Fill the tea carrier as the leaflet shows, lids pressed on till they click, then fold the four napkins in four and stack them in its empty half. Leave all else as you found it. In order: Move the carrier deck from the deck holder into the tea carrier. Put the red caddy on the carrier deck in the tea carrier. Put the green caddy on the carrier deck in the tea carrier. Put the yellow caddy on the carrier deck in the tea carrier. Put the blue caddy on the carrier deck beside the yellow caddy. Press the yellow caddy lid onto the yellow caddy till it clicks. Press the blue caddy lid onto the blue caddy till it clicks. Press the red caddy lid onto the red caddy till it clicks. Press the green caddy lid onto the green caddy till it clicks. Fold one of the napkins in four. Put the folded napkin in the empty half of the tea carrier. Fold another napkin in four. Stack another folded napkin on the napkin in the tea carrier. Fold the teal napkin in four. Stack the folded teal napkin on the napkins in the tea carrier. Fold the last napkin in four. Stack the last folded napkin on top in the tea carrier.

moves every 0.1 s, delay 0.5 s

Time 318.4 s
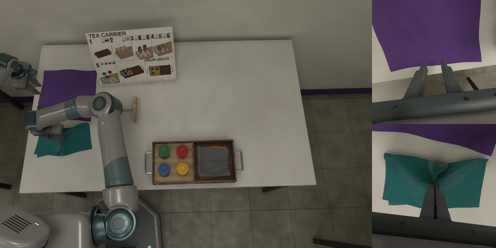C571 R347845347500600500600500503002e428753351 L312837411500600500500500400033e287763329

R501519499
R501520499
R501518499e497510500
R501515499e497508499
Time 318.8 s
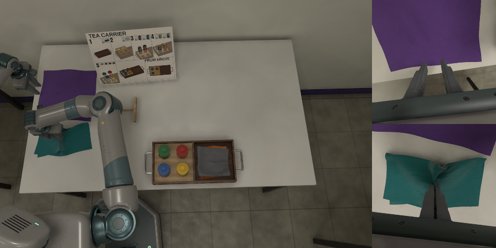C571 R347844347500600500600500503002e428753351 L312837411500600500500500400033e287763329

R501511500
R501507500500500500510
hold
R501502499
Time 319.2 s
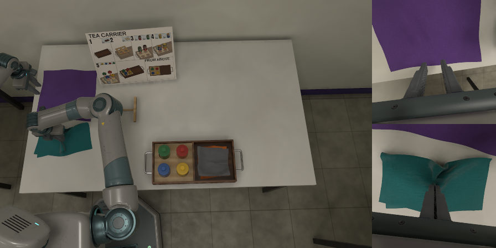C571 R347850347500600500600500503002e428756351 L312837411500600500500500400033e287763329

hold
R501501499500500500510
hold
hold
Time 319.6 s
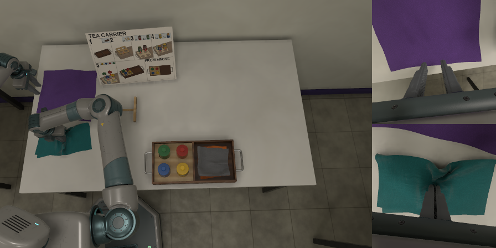C571 R347854348500600500600500503012e427758351 L312837411501600500500500400033e287763329

R502499498
R502498498
R502497499
R501496499500500500524
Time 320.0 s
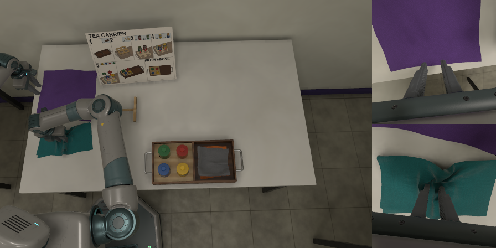C571 R347854348500600500600500503022e427758351 L312837411500600500500500400033e287763329

R501496499
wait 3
R501500499
R501501499
R501503499
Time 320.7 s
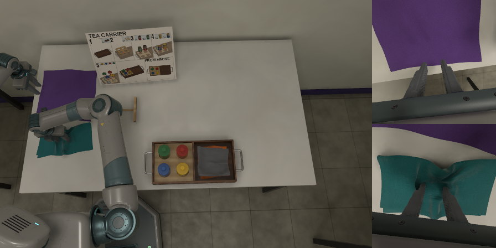C571 R347853348501600500600499503046e427758351 L312837411500600500500500400033e287763329

R501505499
hold
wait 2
R501498499
R501495499
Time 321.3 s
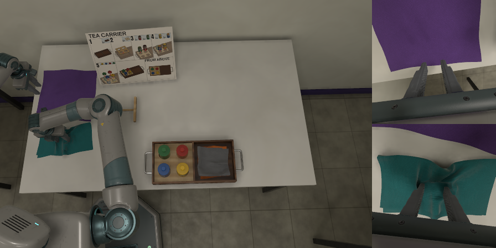C571 R347853347501600500600499503046e427758351 L312837411500600500500500400033e287763329

R503494499
R504495499
R506497499
R506499500
R505503500
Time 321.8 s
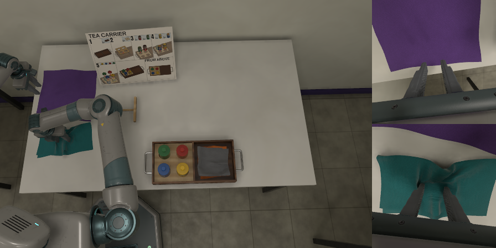C571 R347854347500600500600500503046e427759351 L312837411500600500500500400033e287763329

R503506500
R502506499
hold
hold
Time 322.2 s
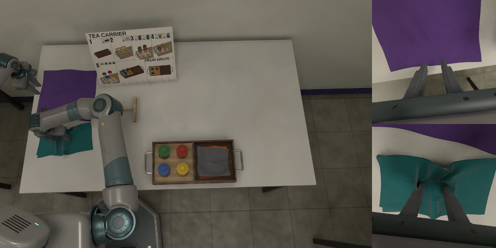C571 R348853347501600500600499503046e428758351 L312837411500600500500500400033e287763329

hold
R501502499500500500493
hold
hold
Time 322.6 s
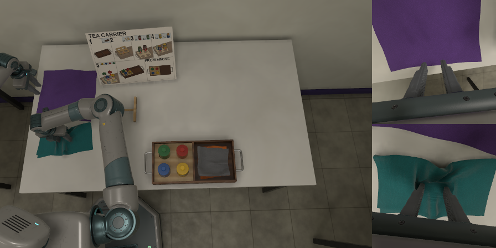C571 R348854348500600500600500503046e429759351 L312836411500600500500500400033e287763329

hold
R502502499500500500493
hold
R502502499500500500493
hold
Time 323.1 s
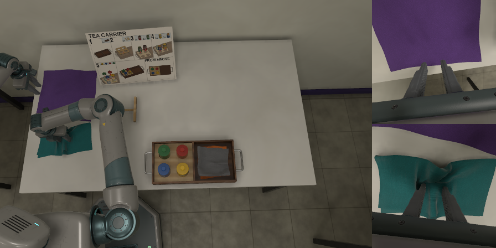C571 R348854348500600500600500503039e429759351 L312837411500600500500500400033e287763329

R501502499500500500493
hold
R501502499500500500493
hold
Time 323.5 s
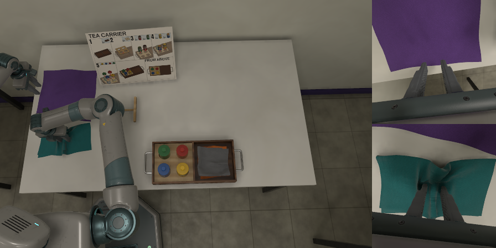C571 R348854348500600500600500503032e429759351 L312837411500600500500500400033e287763329

R502502499500500500495
hold
R502502499500500500495
R502502499500500500495
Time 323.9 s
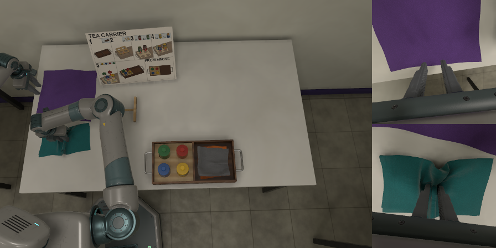C571 R348854348500600500600500503019e429759351 L312837411500600500500500400033e287763329

R501502499500500500495
hold
hold
hold
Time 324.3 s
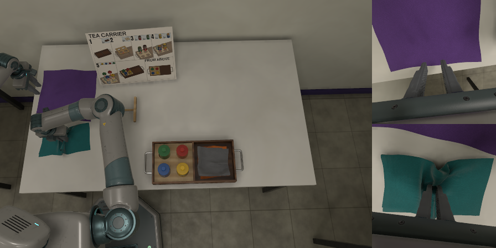C571 R348854348500600500600500503010e429759351 L312837411500600500500500400033e287763329

R502502499500500499513
R502501499500500499527
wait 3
R501501498500500500514
hold
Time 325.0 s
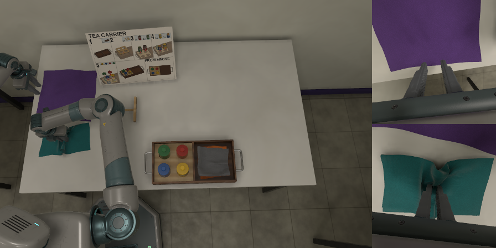C571 R349854348500600500600500503025e429759351 L312837411500600500500500400033e287763329

R501501499500500500514
hold
R501501499500500500514
hold
R501501499500500500515
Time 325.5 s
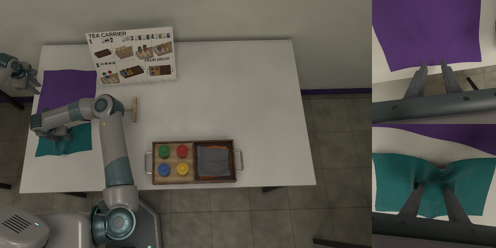C571 R349854348500600500600500503050e429759351 L312837411500600500500500400033e287763329

hold
R501501499500500500514
hold
R501501498500500500513
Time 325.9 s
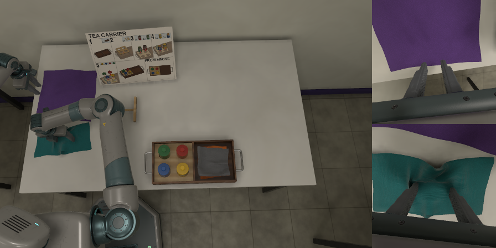C571 R349854348500600500600500503077e429759351 L312837411500600500500500400033e287763329

hold
hold
hold
hold
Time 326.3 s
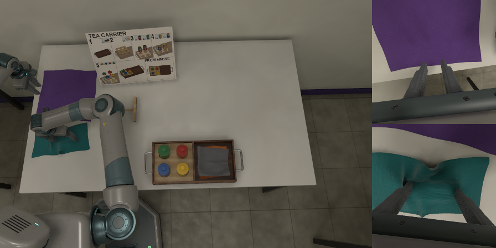C571 R349854348500600500600500503105e429759351 L312837411500600500500500400033e287763329

hold
R501495499
R499489499500499500490
R493485500500499500490
R485485501500500500462
R477488501
R472491503501500500465e473498494
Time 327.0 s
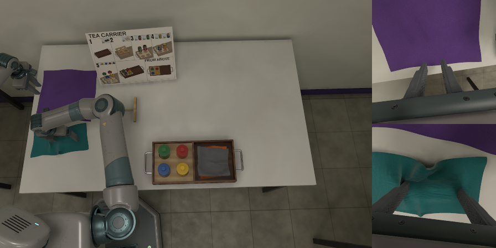C571 R349854348500600500600500503117e429759351 L312837411500600500500500400033e287763329

R470493503e470499492
R471496503500500500497
R477502502
R485507501
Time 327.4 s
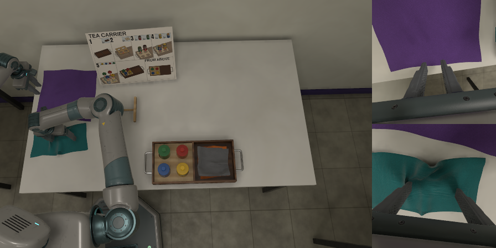C571 R347851348500600499600500503091e428757351 L312837411500600500500500400033e287763329

R493508500
R498505500501500501500
hold
hold
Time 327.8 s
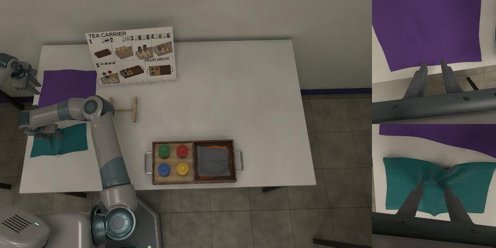C571 R337848349501600500600499503052e419757348 L312837411500600500500500400033e287763329

R501499499
hold
hold
R500503499
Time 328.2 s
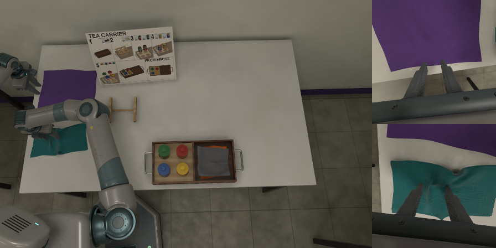C571 R333851350501600499600499503052e415759347 L312837411500600500500500400033e287763329

R498506499
R498509499
R499509499
hold
R501503499500500500508
R503501499
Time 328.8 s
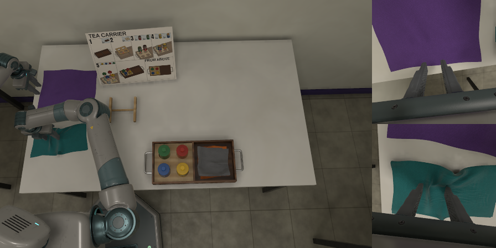C571 R333851350500600500600500503052e415759347 L312837411500600500500500400033e287763329

R505501499500500500507
R507501499
R508501500500500500509
R508501500
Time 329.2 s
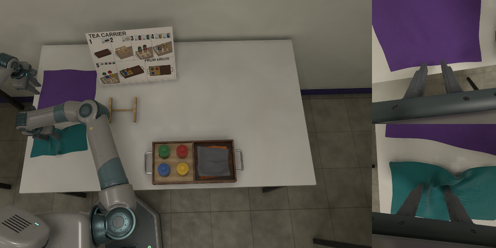C571 R332854350500600500600500503053e414761347 L312837411500600500500500400033e287763329

R508501500500500500508
R508501500
R508501500
hold
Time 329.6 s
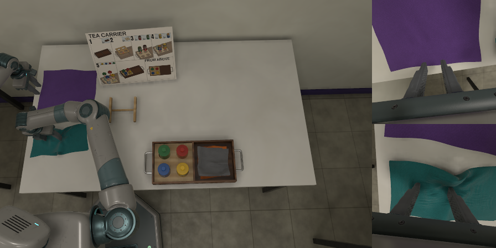C571 R333854350500600500600500503067e414761347 L312837411501600500500500400033e287763329

hold
R503501499
hold
hold
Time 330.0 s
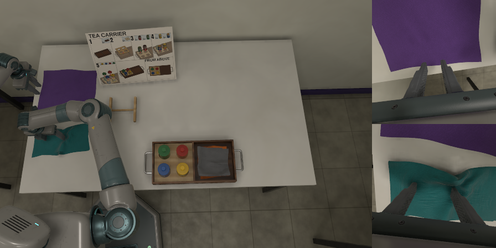C571 R335854350500600500600500503083e416761348 L312837411500600500500500400033e287763329

R502495499
R503488499500500500496
R505482498e505488502 Le505502502
R509478497500500500487e509485503
R517482495e517487505
R524487494500500500490e522490506 Le505501502
